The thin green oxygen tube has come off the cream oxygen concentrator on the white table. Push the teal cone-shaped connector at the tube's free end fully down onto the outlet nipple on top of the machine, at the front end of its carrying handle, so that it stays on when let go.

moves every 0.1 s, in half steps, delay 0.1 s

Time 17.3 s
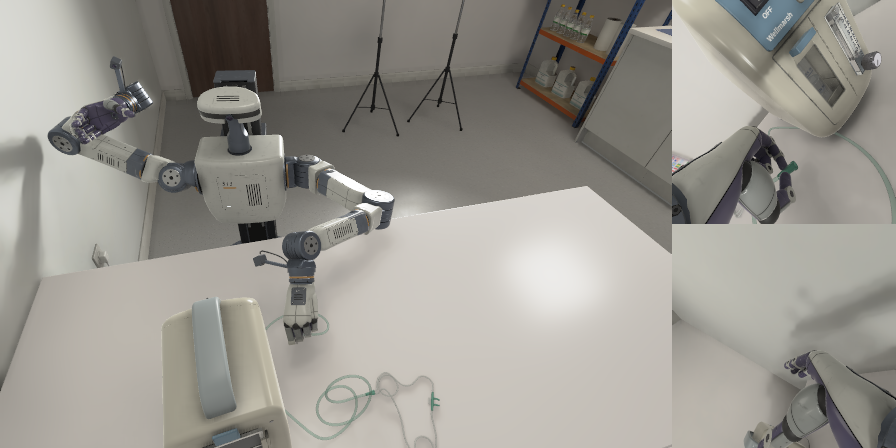C543 R365611451559485420419500441096t515488623i521606624m504606625r487607622l472604602e289662515 L484702367513597477509522597000t518465606i519447609m506455564r490458557l479459552e535681460

L478442555482520469500t501494496i501506497r500499499l500499499
L469442548482518469500t501493496i501507496
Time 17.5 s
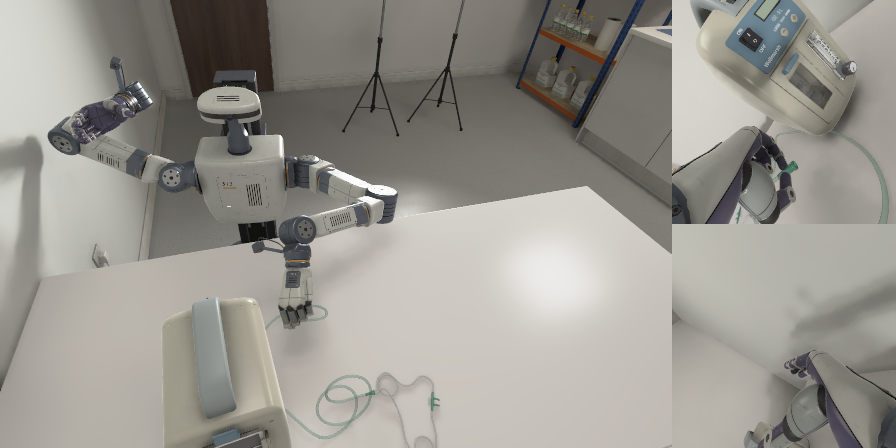C543 R366611451559485420419500441096t515488623i521606624m504606625r487607622l472604602e289662515 L483695372521593470518527595000t518465606i519447609m506455564r490458557l479459552e537678463

L460442537484518469500i501508496m500500499
L454442524484518469500t500492495i501508495
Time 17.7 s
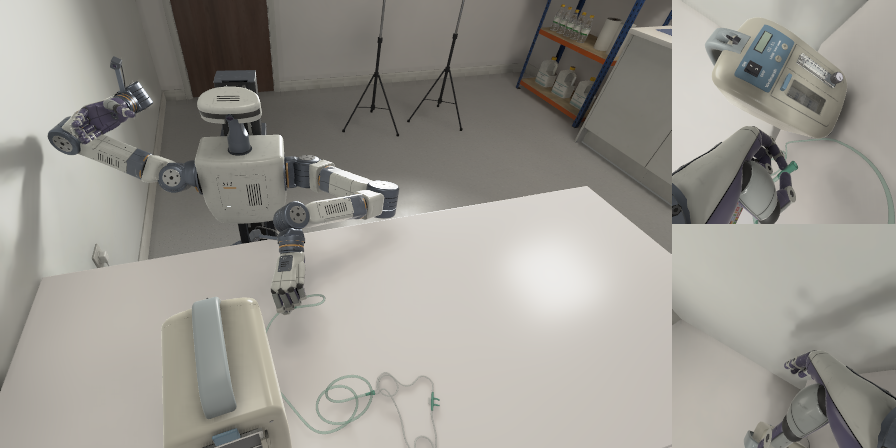C543 R365611451559485420419500441096t515488623i521606624m504606625r487607622l472604602e289662515 L480689377529588462527530591000t518465606i519447609m506455564r490457556l478458551e538675464

L449438515482518469500t500494496i501506497
L447438507482518469500t500496497i501504498
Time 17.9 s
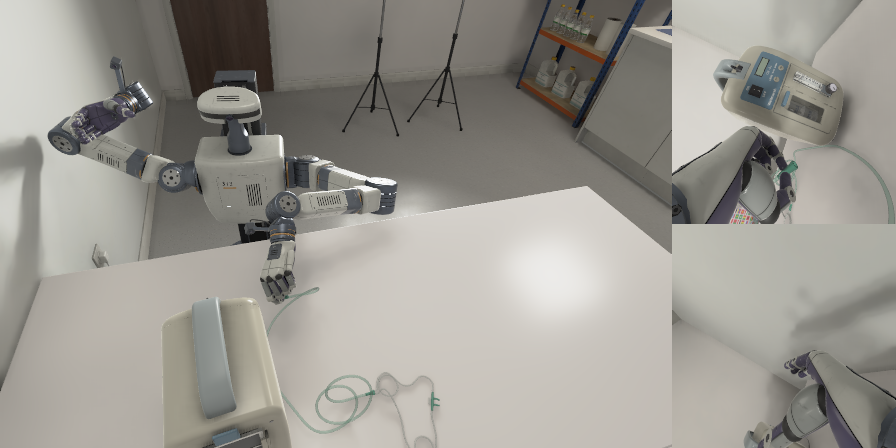C543 R365611451559485420419500441096t515488623i521606624m504606625r487607622l472604602e289662515 L476684378534584457534532588000t518465606i519447609m507455563r490457556l478458551e537671464

L443438500484520469500m500500501
L443438492482520469500l500501501
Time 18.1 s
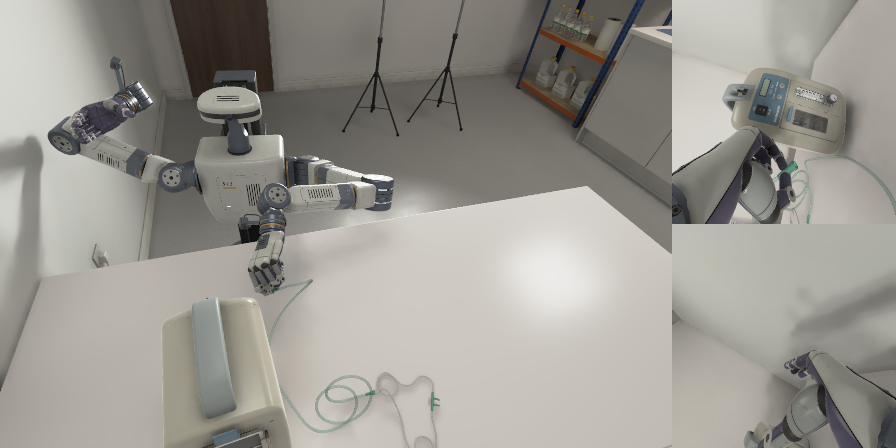C543 R365611451559485420419500441096t515488623i521606624m504606625r487607622l472604602e289662515 L471678379540577449543533584000t518465606i519447609m507455563r490457556l478458551e534668463

L445436488482518469500r500500501
L448436483482518469500
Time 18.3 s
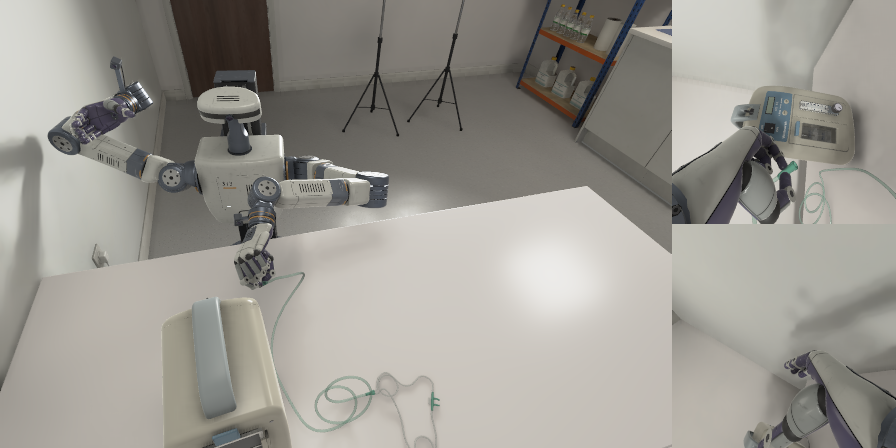C543 R365611451559485420419500441096t515488623i521606624m504606625r487607622l472604602e289662515 L464669378545566440555532577000t518465606i519447609m506455564r490457556l478459551e530664461

L450436479482520469500
L455440475482520469500t501495496i501506497r499500499e465456503
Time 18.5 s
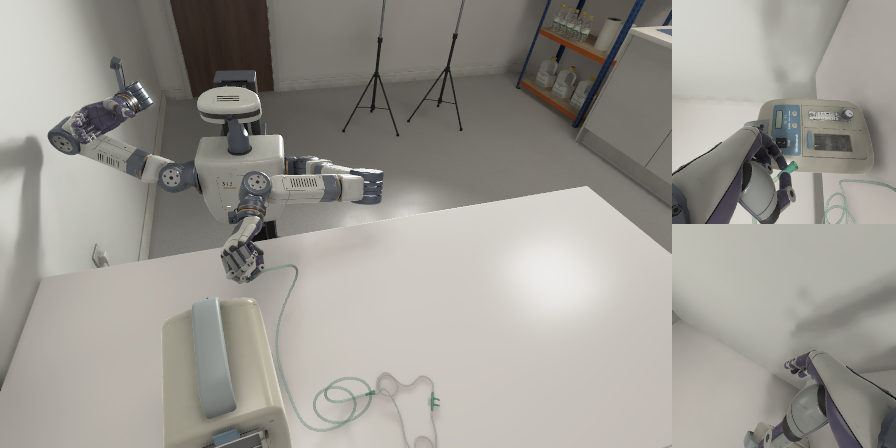C543 R365611451559485420419500441096t515488623i521606624m504606625r487607622l472604602e289662515 L459662375548557434563530572000t518465606i519447609m506455564r490457557l478459552e525660460

L460438472480518471500t501494496m500500499l501499499e464442515
L462438468480518471500t501493496i501507496e463436521
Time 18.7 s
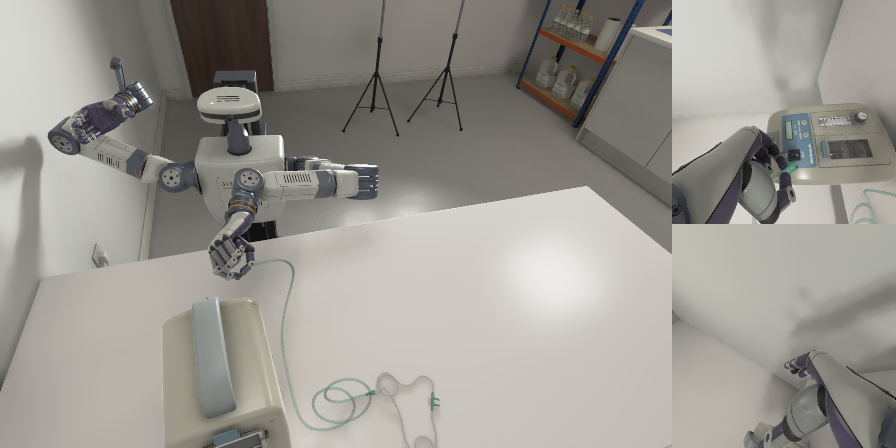C543 R366611451559485420419500441096t515488623i521606624m504606625r487607622l472604602e289662516 L454656372549548427571527565000t518465606i519447609m506455564r490457557l478459552e521656459

L465442463482520469500t500492495i501508495l500499499e462438523
L472448454482520469500t500491495i501509495e457428534
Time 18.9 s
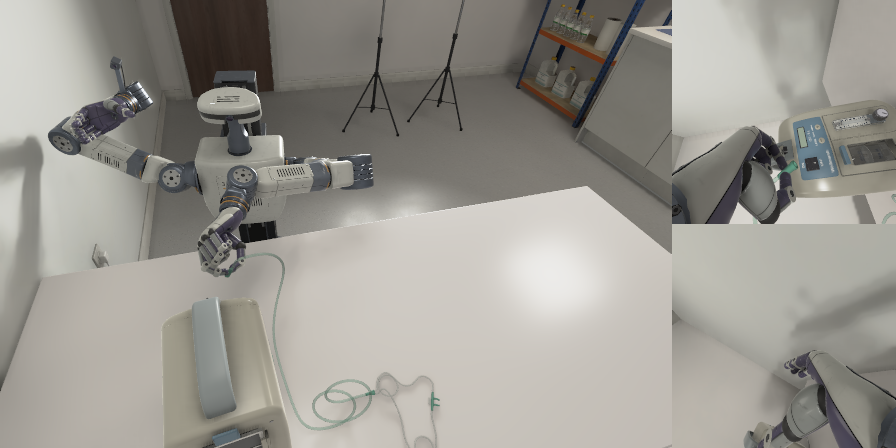C543 R365611451559485420419500441096t515488623i521606624m504606625r487607622l472604602e290662516 L450649369549537421577523559000t518465606i519447608m507455563r490457556l478458551e517649461

L479454449482520469500e445422543
L485460447482520471500e442430540
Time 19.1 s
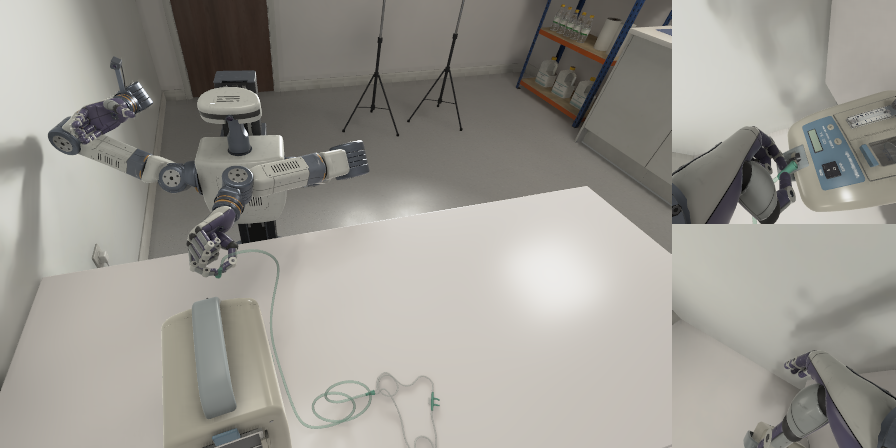C543 R366611451559485420419500441096t515488623i521606624m504606625r487607622l472604602e290662516 L447643363547527416584518552000t518465606i519447608m507455563r489457556l478458551e513642464

L491466448482520471500e446450527
L497478449484518473500e458472512
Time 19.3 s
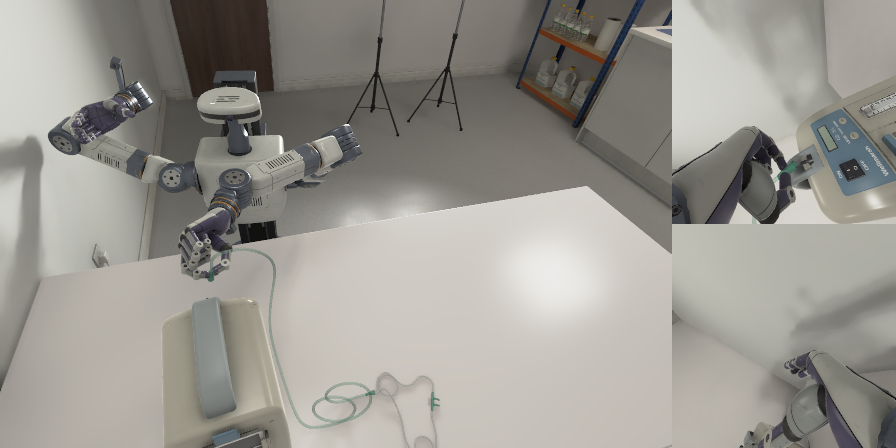C543 R365611451559485420419500441096t515488623i521606624m504606625r487607622l472604602e290662516 L446640359544519412587513547000t518465606i519447608m507455563r489457556l478458551e506634469

L501488454485516476500e472492498
L503498466488512482500t501493495i502507496e487502492
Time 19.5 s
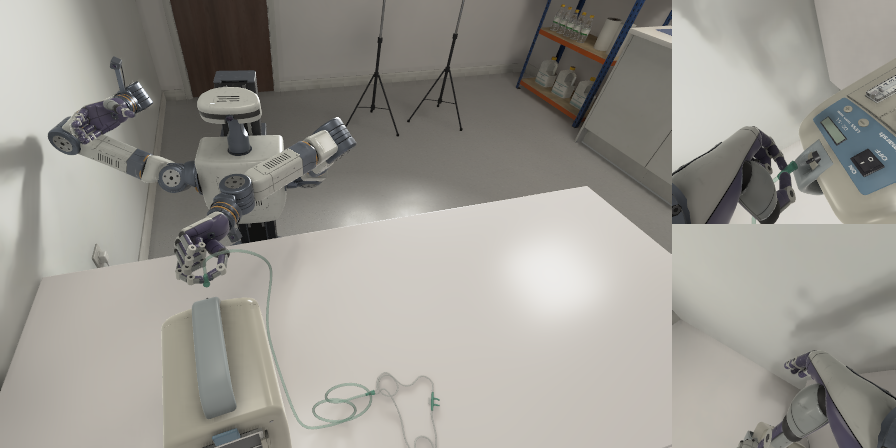C543 R365611451559485420419500441096t515488623i521606624m504606625r487607622l472604602e290662516 L445636353539507408592505539000t518465606i519447608m507455563r489457556l478458551e501631470

L505506478492508489500t501495497i501505498e497506492
L503506490497504493500t500496497i500504498e503506494
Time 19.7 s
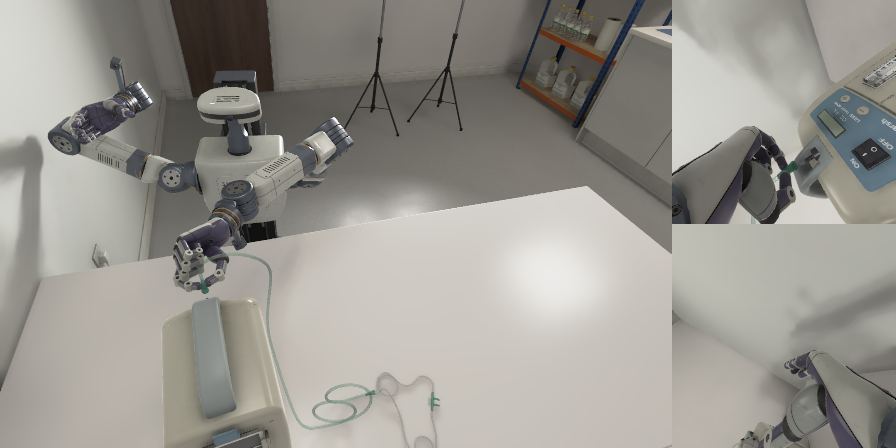C543 R365611451559485420419500441096t515488623i521606624m504606625r487607622l472604602e290662516 L446636350536502407593501536000t518465606i520447609m507455563r489457556l478458551e500631470

Lm500500501l501501501e502504498
L500500500r500500501
